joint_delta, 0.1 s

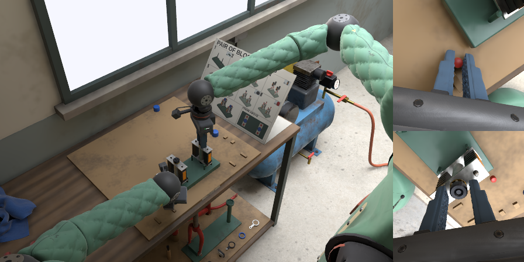R joints 93 44 -106 109 87 -76 5, 728 -170 143, -1 -1 -100, 87 -50 -1, 29. L joints 86 38 -115 116 -126 46 -136, 687 28 29, 29 -34 -89, -76 -65 0, 12. Torso joints 642. Camera 86 550 1050, 51 -55 -66, -74 -67 -1

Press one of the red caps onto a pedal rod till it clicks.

R505499495501501502227500 L501500500501501501500488 T499
